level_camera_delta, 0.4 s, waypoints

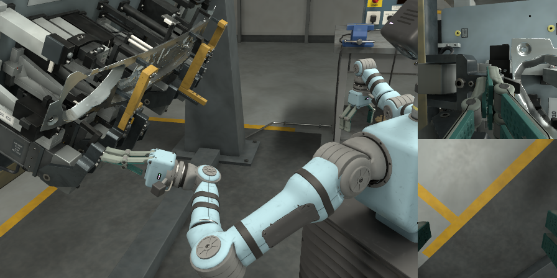R 543 620 1360, 0 100 0, -88 0 -47, 120. L -248 409 785, -95 -33 0, 32 -94 -10, 0. Camera 1373, -2 43 90, 100 5 0

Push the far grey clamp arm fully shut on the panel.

R500500500 L491486500501498500500
